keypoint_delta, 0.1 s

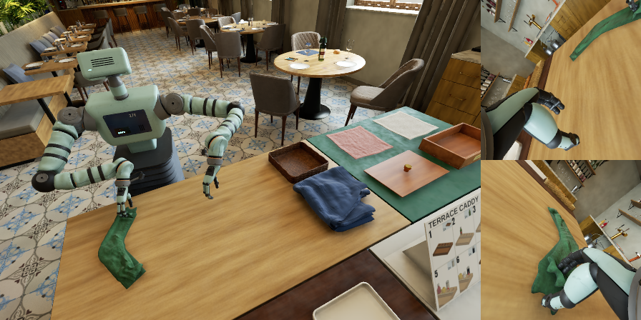R -579 833 720, 0 99 -10, -4 -10 -99, 51, tips 12 7 105, 18 71 105, 3 71 105. L -157 701 688, 13 99 -5, 40 -1 92, 48, tips 12 -9 105, 18 -70 105, 4 -70 105. Base. Camera 853, -4 62 78, 100 6 0

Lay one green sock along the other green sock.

R500502500501501504500500495i500501500m500500500 L500500500502500504498500496t500500500i500499500m500500500 B500500500
